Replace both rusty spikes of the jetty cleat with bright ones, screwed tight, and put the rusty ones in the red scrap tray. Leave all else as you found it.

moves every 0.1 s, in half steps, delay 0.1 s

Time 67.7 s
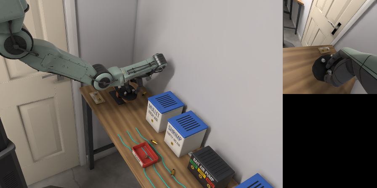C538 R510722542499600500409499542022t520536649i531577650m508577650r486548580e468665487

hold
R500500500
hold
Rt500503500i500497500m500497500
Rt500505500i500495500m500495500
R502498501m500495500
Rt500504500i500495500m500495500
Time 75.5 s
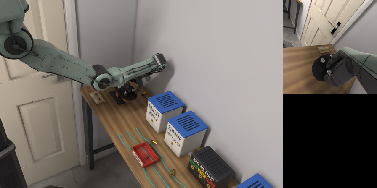C538 R510722543500600500410500544018t519537649i531574650m508574650r486549580e468666487

Rt500504500i500494500m500495500
Rt500500499i500498499m500499499
R500500500500504500500t500506498i499497498m500498498r500500499
R501500498500508500500t501511496i499495497m500496497r500500496
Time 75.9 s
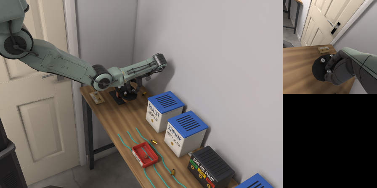C538 R510722543500600500410500544012t519540649i531569651m508571651r486549580e468666487

R501498498500520500500t501514496i499493498m500494498
R500498500500536500500m500494498r500500496
R498498499500554500500t502512497r500500497
R498498499500570500500r500500497
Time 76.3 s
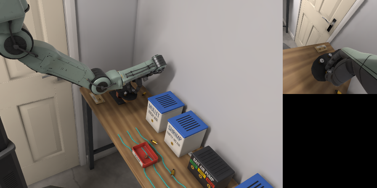C538 R510722542500600500419500558009t519541648i531569650m508571650r486549576e465670483

R498498499500578500500r500501497
R498500499500578500500r500501497
R498500499500578500500
R498500499501578498500m500494497r500501497
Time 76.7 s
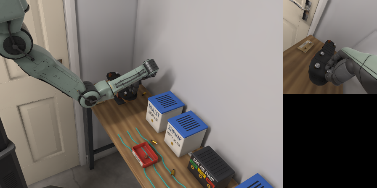C538 R510722542499600500464500593009t519542648i531569650m508571650r486549572e454684474

R498500499501578498500
R498500499500576500500
R500500500498574499500i498493497r500501498
R500500500498572499500
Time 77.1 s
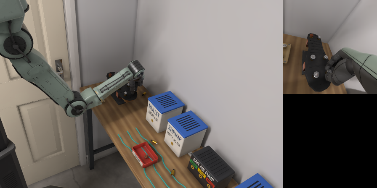C538 R510722542499600500523500597009t519542648i531569650m508571650r486550569e439693468

R498500499500570500500
R500498500500568500500
R500498500498568499500
R500498500498568499500
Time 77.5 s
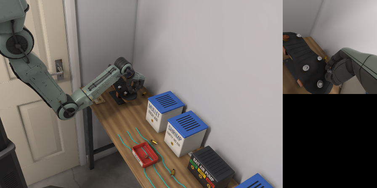C538 R509722542499600500570500571009t519542648i531569650m508571649r486551568e430696467

R500498500500568500500
R500498500500568500500
R500498500498570499500
R500500500498574499500
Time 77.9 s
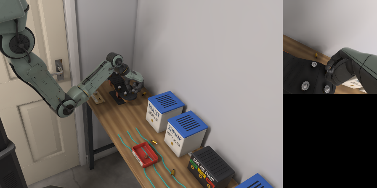C538 R509722543499600501595500532009t519542648i531569650m508571649r486551568e427696471

R501500498498578499500
R501498498499578502500t503512497
R501498498499576502500
R501498498498560499500
